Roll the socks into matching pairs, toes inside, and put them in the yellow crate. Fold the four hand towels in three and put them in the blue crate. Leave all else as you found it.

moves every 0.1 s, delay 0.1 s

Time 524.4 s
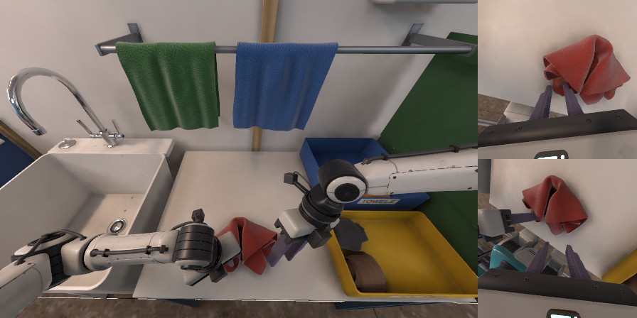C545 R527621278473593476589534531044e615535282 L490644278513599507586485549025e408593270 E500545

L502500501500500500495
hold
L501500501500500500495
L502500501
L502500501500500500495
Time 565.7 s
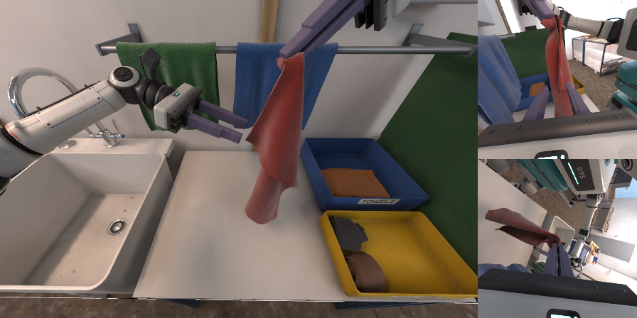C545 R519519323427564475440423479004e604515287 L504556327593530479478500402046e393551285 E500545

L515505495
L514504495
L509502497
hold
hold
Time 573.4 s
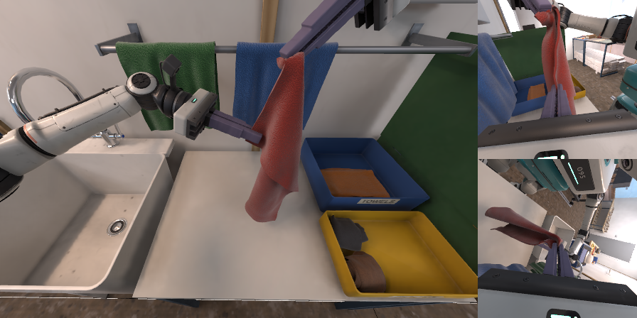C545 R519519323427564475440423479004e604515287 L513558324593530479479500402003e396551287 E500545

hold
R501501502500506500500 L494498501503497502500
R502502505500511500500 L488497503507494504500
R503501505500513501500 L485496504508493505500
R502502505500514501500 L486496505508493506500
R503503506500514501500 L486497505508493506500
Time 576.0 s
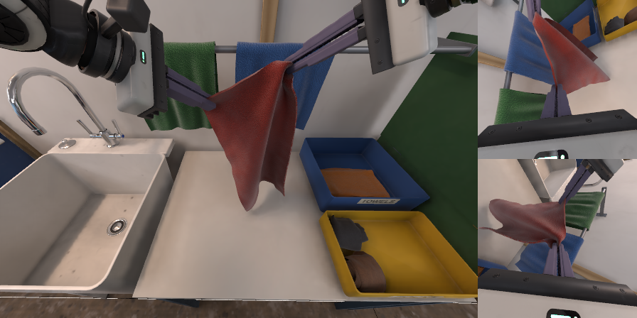C545 R525525338450559563464419546004e623510263 L484543337550563559512563423003e382519271 E500545

R503502506501514501500 L494492506506494509500
R503503506501514501500 L494492507506494509500
R502502506500514500500 L494491507506494509500
R502503506500514500500e487484505 L494491507506494509500
R503503506501514501500 L495491506506494509500
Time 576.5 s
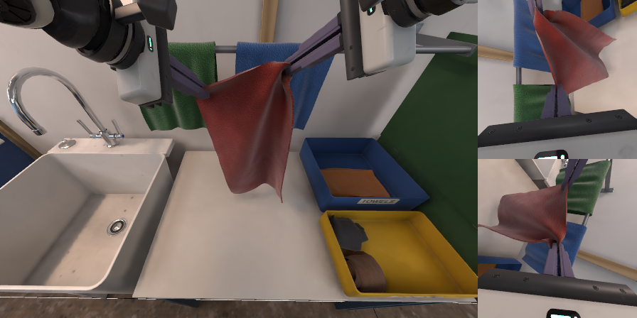C545 R526526341466558574476418552004e618503266 L481539340534563570509571430003e387512274 E500545

R503502505501514501500 L496491506506494509500
R503502505500514500500 L496491507505493509500
R502502506500514500500 L495491508505493509500
R502502506501514500500 L496490507505494509500e517482503
R503503506501514500500 L497490507505494509500
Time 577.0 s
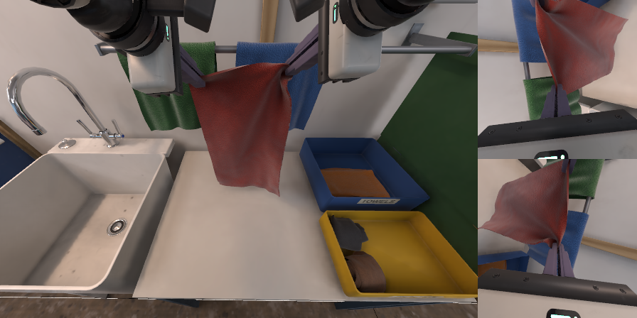C545 R527528345489557582492418556004e609496270 L478534344512560579504579439003e396504278 E500545

R503502505501513500500 L497490507505494509500
L498494505503497506500
R500500501500502500500 L499499501501499502500
R500500500500501501500 L500500499
hold
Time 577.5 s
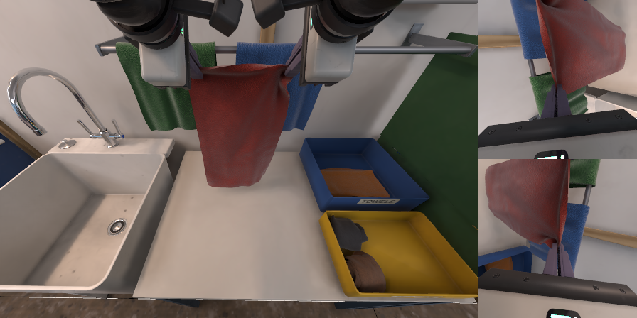C545 R528529346501556583501417556004e601491274 L477531347500556583499583444003e403498279 E500545

hold
hold
hold
hold
hold
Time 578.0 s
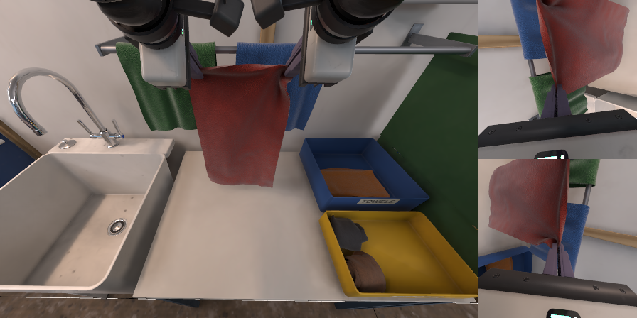C545 R528529346501556583501417556004e601492274 L477531347501556583499583444003e403498279 E500545

hold
hold
hold
hold
hold
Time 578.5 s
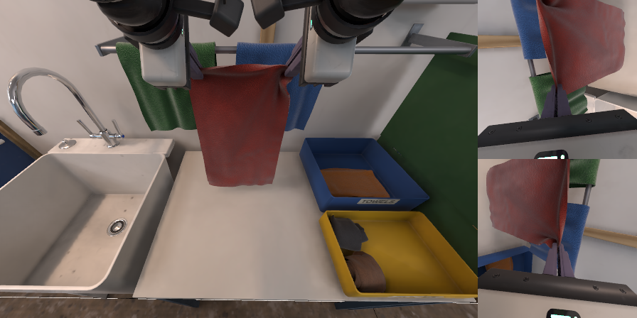C545 R528529346501556583501417556004e601492274 L477531347501556583499583444003e403498279 E500545

hold
hold
hold
hold
hold
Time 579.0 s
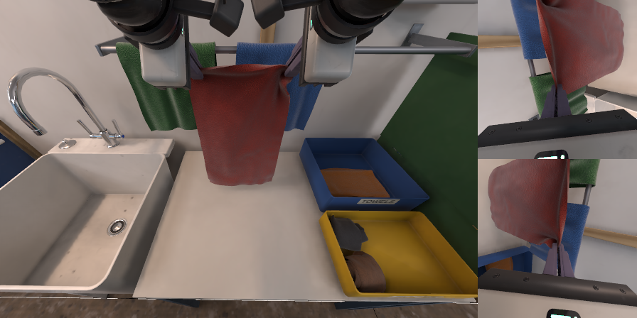C545 R528529346501556583501417556004e601492274 L477531347501556583499583444003e403498279 E500545

hold
hold
hold
hold
hold
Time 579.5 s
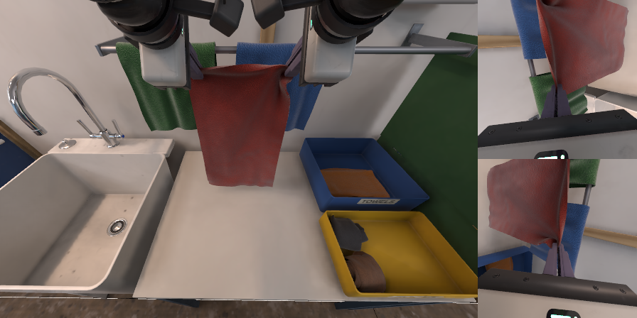C545 R528529346501556583501417556004e601492274 L477531347501556583499583444003e403498279 E500545

hold
hold
hold
hold
hold
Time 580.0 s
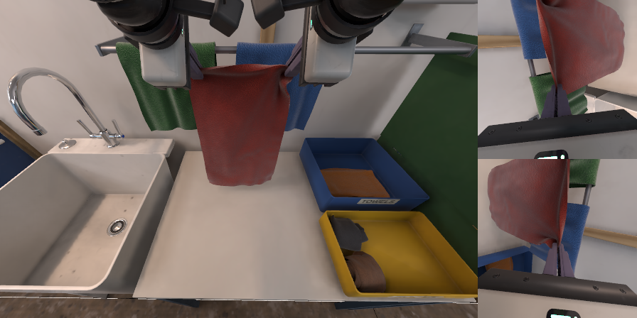C545 R528529346501556583501417556004e601492274 L477531347501556583499583444003e403498279 E500545

hold
hold
hold
hold
hold
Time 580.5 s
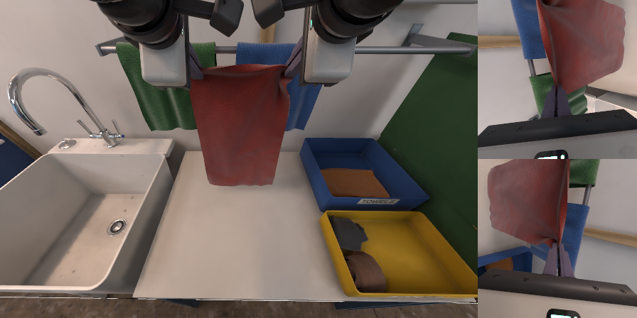C545 R528529346501556583501417556004e601492274 L477531347501556583499583444003e403498279 E500545

hold
R500504503 L500503503
R500509505 L499507505
R501511506 L499509506
R501511506 L500508506
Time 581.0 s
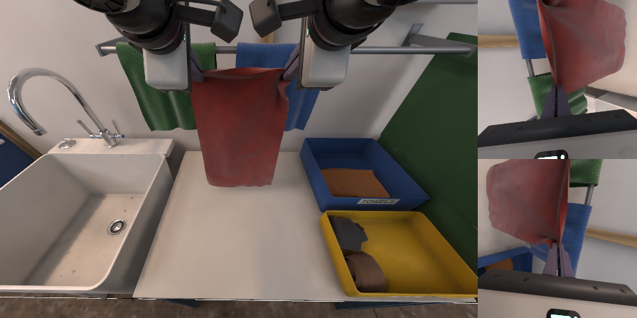C545 R528531347501556583501417556004e601492275 L477532348500557582499582443003e403499280 E500545

R501510506 L500507506
R500511505e499502502 L500508505
R500514500497500500500e499501501 L499513501498500500500
R500517494495500500500 L499517495495500500500
R500520492494500501500 L499519492494500501500
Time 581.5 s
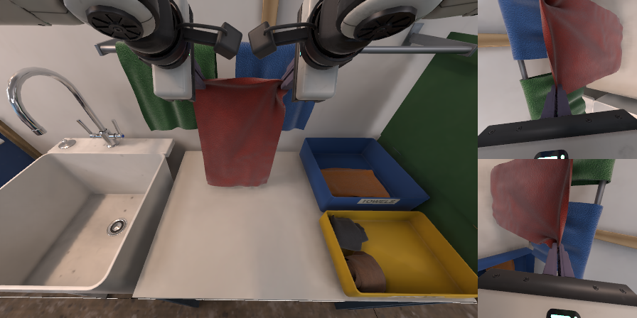C545 R528538349501558581501419558004e600494276 L477538350501559581499581441003e403501281 E500545

R500520492494500501500 L500519492494500501500
R500520493494501500500 L500520492494500500500
R500520492493501500500 L499520491494500500500
R500521488492500500500 L499521488493500500500e499502501
R500522483491500500500 L499522484491500501500
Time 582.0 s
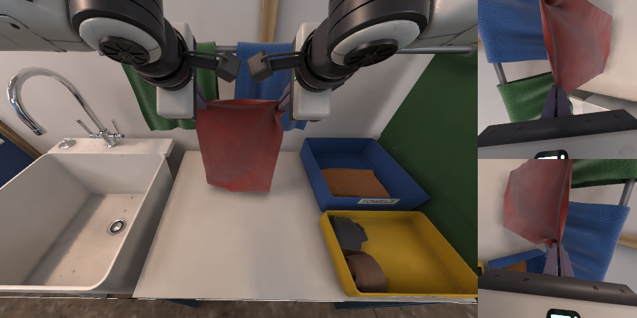C545 R528549345501567574501426567004e601497279 L477550345500567574499574433003e403504283 E500545

R501522481491500500500 L499522481490500501500
R500522481491500500500 L499522481490500500500
R500522482490500500500e500502501 L499522482491500500500
R500522482490500500500 L499523481491500500500
R500522482491500501500 L499522481490500501500
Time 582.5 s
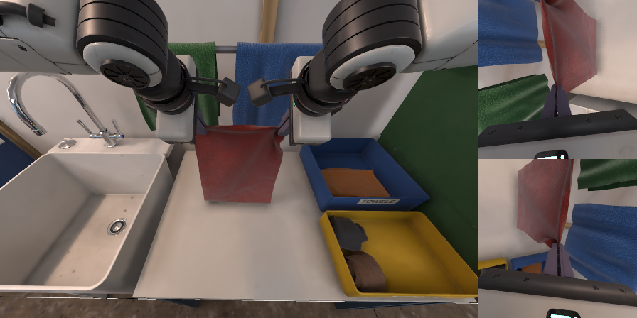C545 R528562335501579562501438579004e601499280 L477562335500579561499561421003e402507284 E500545

R500522482491500501500 L499521482490500501500
R500520481490500500500 L500521481490500500500
R500518480490500500500 L499519480491500500500
R499518480490500500500 L499517480491500500500e500502501
R500518480491500500500 L499517480490500501500
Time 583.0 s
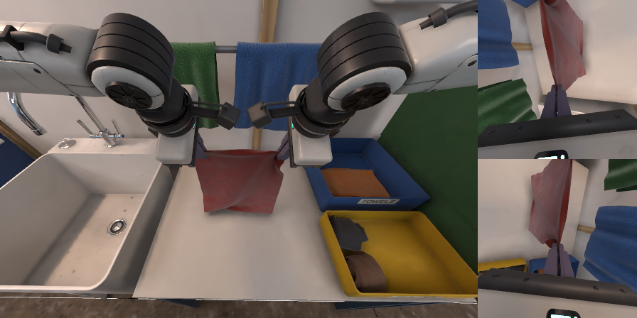C545 R528573324500588547501453588004e602502282 L477573324500588547499547412003e402510286 E500545

R500518480491500500500 L499518480490500501500
R500518480490500500500 L499519480490500500500
R500518480490500500500e499504503 L499518480491500500500
R500518479491500500500 L499517480491500500500
R500517479491500500500 L499518479490500500500
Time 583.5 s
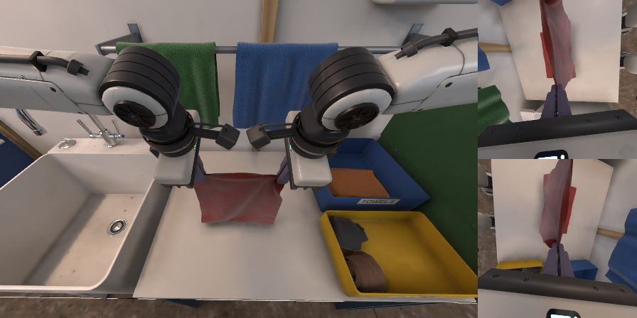C545 R528582314500595532501468595004e601506284 L476582314500595532499532405003e402514287 E500545

R500518480490500500500 L499518480490500500500
R500518480491500500500 L499517480492500501500
R500517479492500500500 L499517479493500501500
R500517479493500500500 L500517478493500500500
R500518479493500500500 L499517479493499500500
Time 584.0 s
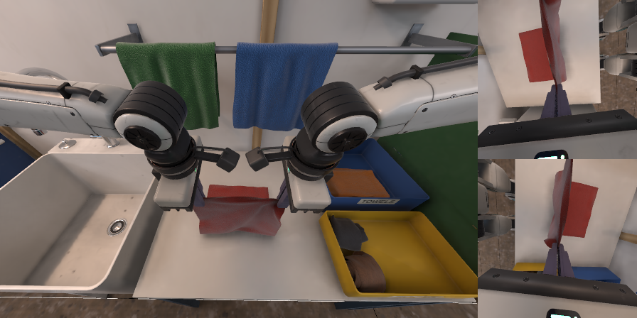C545 R527593301500599515501485599004e601510287 L476593301500599515498515401003e402519289 E500545

R500517479493500500500 L499517479492500500500e501507502
R500517479493500500500 L499517479492500500500
R500517479493500500500e497506504 L499517479493500500500
R500516480493500500500 L499516480494500501500
R500510488 L500510488496500500500
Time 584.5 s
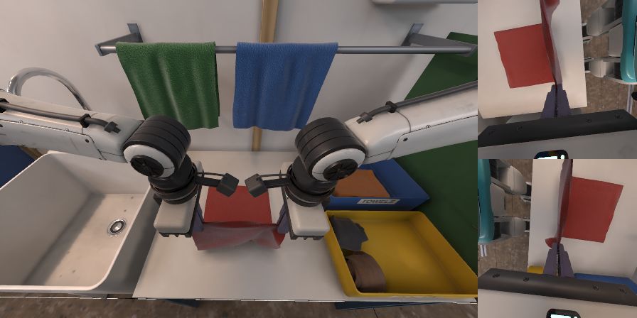C545 R527603290500600503501497600004e600515289 L476603290500600502499502400003e402523290 E500545

L500503496498500500500
hold
hold
hold
hold
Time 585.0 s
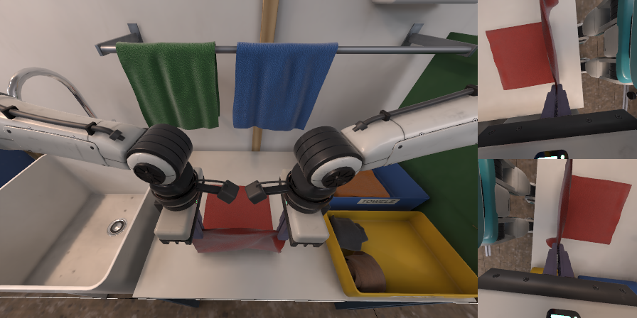C545 R527604288500600501501499600004e600516290 L476604288499600500499500400003e402525291 E500545

R500500500499500500500
hold
hold
hold
R500507500497500497500 L499507501497500499500
R499514500495500495500 L498514502494500498500
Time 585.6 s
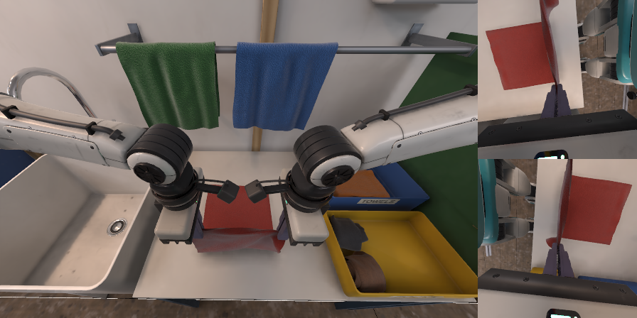C545 R527604288499600500501500600004e600516290 L476604288499600500499500400003e402525291 E500545

R498517500494500494500 L497517502494500497500
R499516500494499494500 L498517501494499497500
R500516500494499494500 L498517501494499497500
R499516501494500495500 L498517502494500497500
R499518504493500497500 L498518505494500498500
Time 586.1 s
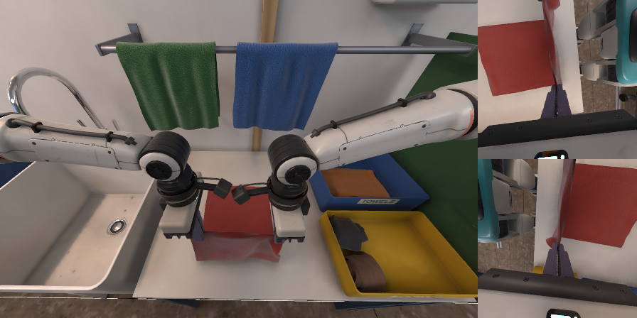C545 R527613288510599490501510599004e590521296 L475613289505599489499489401003e398533290 E500545

R500519508493500499500 L498518509494500500500
R500519511494500500500 L498519511494500500500
R500520511495500500500 L498519511494500500500e507509504
R499520511494500500500e493513504 L498519511494500500500
R500519511494500500500 L498519511494500500500
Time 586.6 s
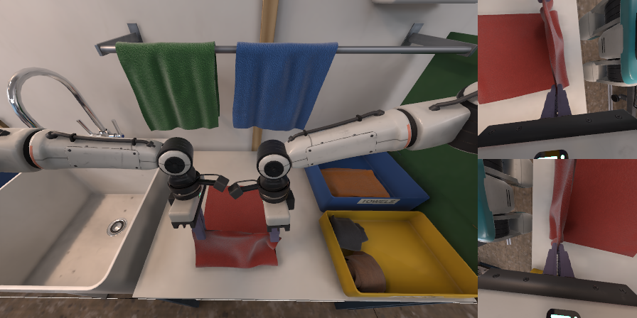C545 R526623292513597478501522597004e586530299 L474623293506597477499477403003e399539290 E500545

R500517512495500500500 L498517511495500501500
R500514512496500500500 L498515511496500501500
R500513512496500500500 L499513512496500500500
R500514511496500500500 L499513512495500500500
R500514512496500500500 L499513512496500500500
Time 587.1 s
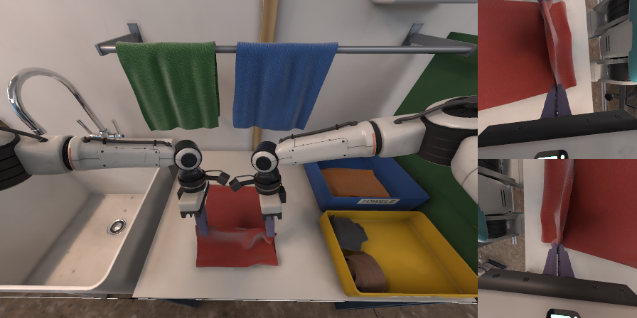C545 R525631298513594469501531595004e582538301 L474632299506595468499468405003e404546293 E500545

R501513512496500500500 L499513511496500500500
R501511512496500500500 L499512512496500501500
R501510512496500500500 L499510512497500501500
R501510511497500500500 L500509512497500500500
R501509511497500500500 L500508511497500500500
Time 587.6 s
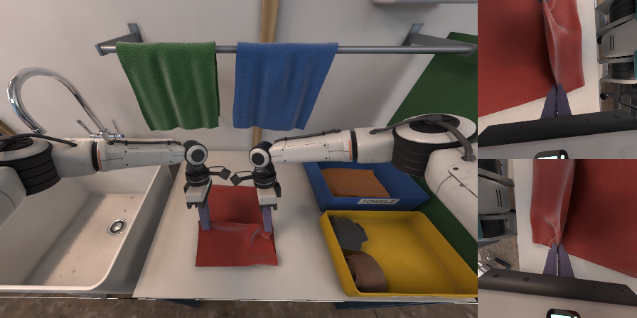C545 R525639305513591460501540592004e577545302 L473639305506591460499460408003e410551295 E500545

R501505507 L499505507
hold
hold
hold
R502499504500500500526 L500499503500500501527
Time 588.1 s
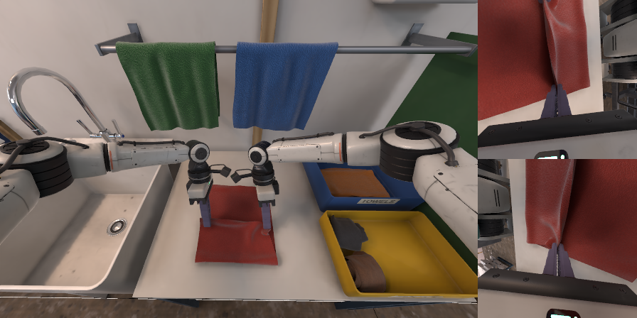C545 R525641308512590458501542591004e575548302 L473642308506590458499458409003e413553296 E500545

R502499507500500501500 L500498506
R501498507500501502500 L500497507
R500498507500501502500 L501497506
R500498507500501502500 L500498506500501501500
R500497507500501502500 L500498506
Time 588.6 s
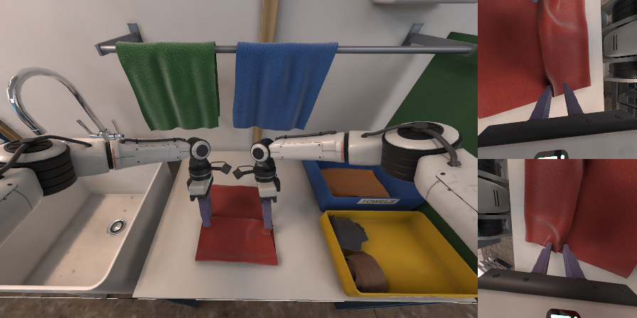C545 R525641310510590458501542591030e576548302 L473641311506590458500458409030e414553296 E500545

R500496507 L500496506
R500494507501500500500 L500494506501500500500
R499493507502500500500e499493501 L500493507
R500492506502500500500e500491501 L500492507502500500500
R500489504503500500500e504489500 L501489505504500500500e497488501
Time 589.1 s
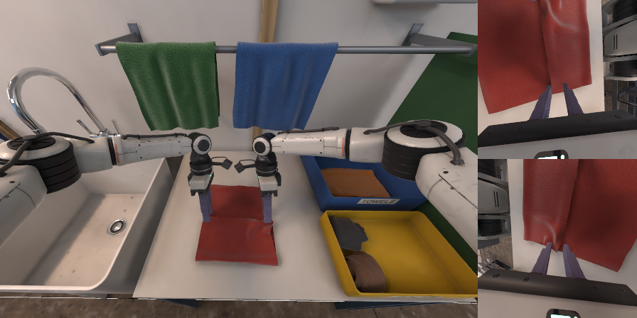C545 R525638314508591459501541591030e576547302 L473638314505591458499458409030e416552297 E500545

R499485502506500500500e509485499 L501485502506500500500
R499483501507500500500e509483499 L501483501506500500500
R500484500507500500500 L500484500506500500500
R500486495507500500500 L500485495508500500500
R500487488508500500500 L500487488509500500500
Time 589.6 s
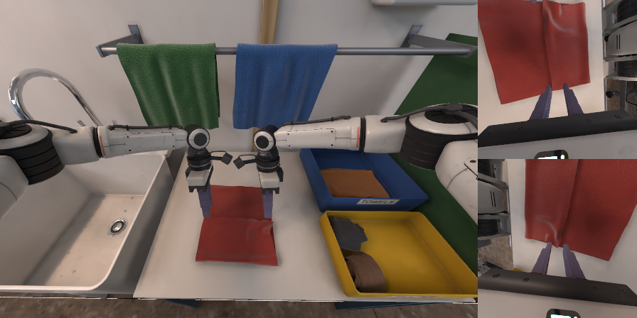C545 R525631315508595469501531595030e580539302 L474631316504595468499468405030e412545296 E500545

R499487486509500500500 L500487485508500500500
R499488486508500500500 L500488486508500499500
R499488486508500500500 L500489486508500499500
R499489487508500500500 L499489487508500500500
R500493491 L500493492
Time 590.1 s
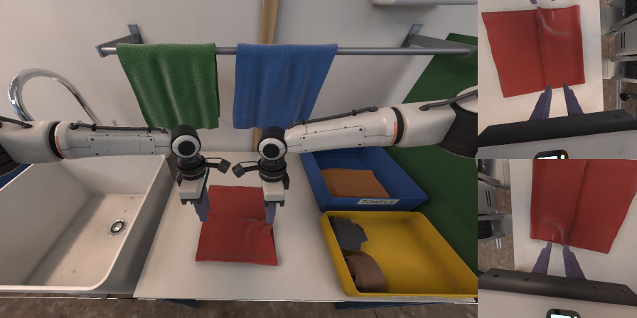C545 R525624308508599486501514599030e587530299 L474624309505599485499485401030e402539292 E500545

L500498498501500500500
L500500500
R500500500500500500500
R500500500
hold
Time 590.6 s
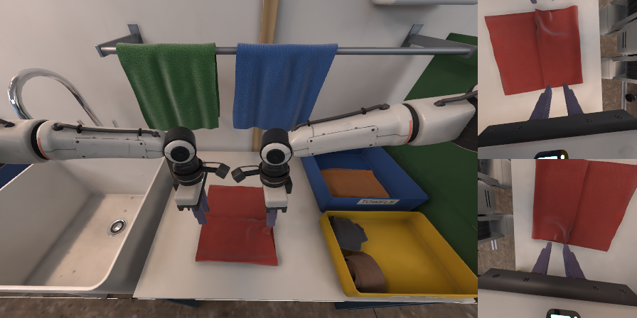C545 R525622306508599490501510599030e588528298 L473622307505599489499489401030e401537291 E500545

hold
hold
R499505491503500500514e501495499 L500506491503500501514
R499510482505500501500 L501511482505500502500
R500511479506500502500 L501512479506500501500
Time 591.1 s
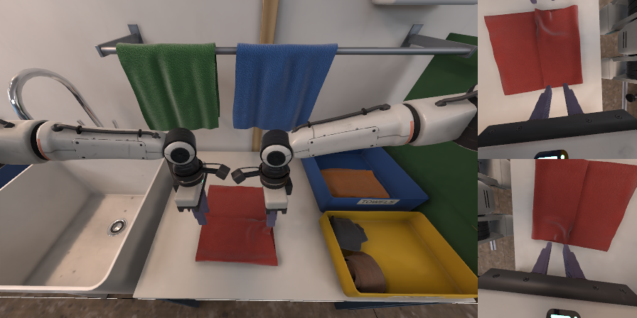C545 R524623305508599491501508600030e588527298 L474623305504599491499491400030e401537291 E500545

R500512479506500503500e503501499 L501512479506500501500e501500500
R499513479506500503500e502503500 L500512479506500502500
R500512479506500502500 L500512479507501502500
R500512479506500502500 L501512479506500501500
R499512480506500503500 L501512480506500501500
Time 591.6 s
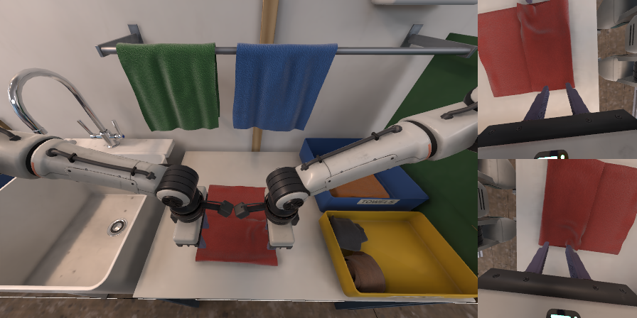C545 R524630293503600504501496600044e589529298 L474630293501600503499503400044e402539292 E500545

R499515483505500502500 L500516483505500501500
R500518486504500500500 L499518486504500500500
R500519487504500500500 L500519487504500500500
R500518488504500500500 L500519488504500500500
R500515493 L500514492
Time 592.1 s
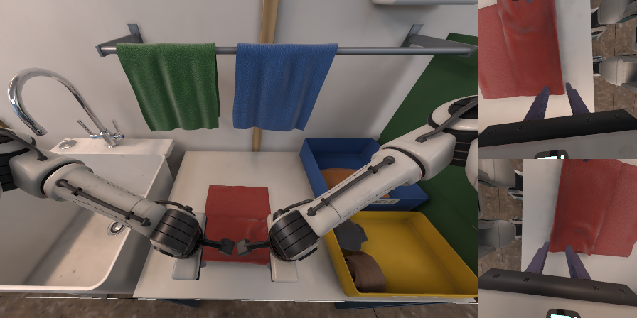C545 R524639284501599514501486599044e586537300 L474639284500599513499513401044e406547294 E500545

R500510498 L500510498
R500508500 L500508500
R500507500 L500507500
R500504500
L500502500
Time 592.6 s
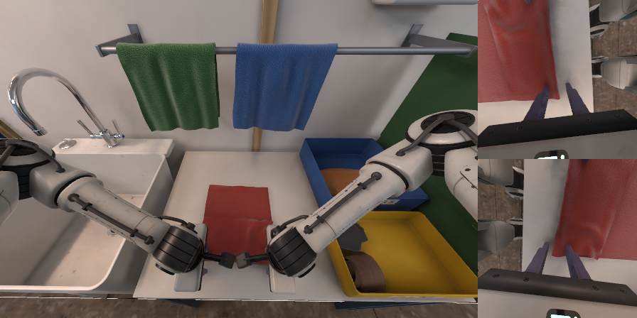C545 R524645282501599515501485599044e583542301 L474645282500599515499515401044e407552294 E500545

L500501500501500500500
hold
hold
R500500501500500500496 L499500501500500500496
hold
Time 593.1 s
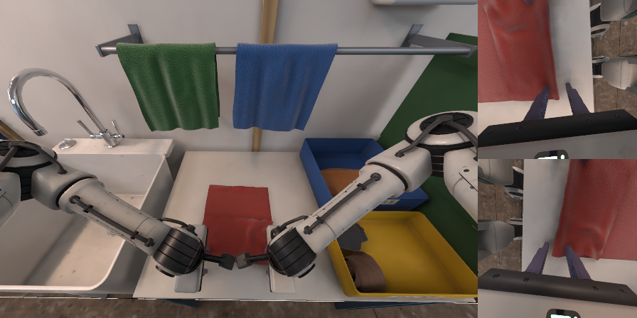C545 R524645282501599515501485599044e583543301 L474645282500599516499516401044e408552294 E500545

R500500502500500500496 L500500502500500500496
hold
R500500502500500500496 L500500502499500500496
L500500502
R500500502500500500496 L500500502500500500496
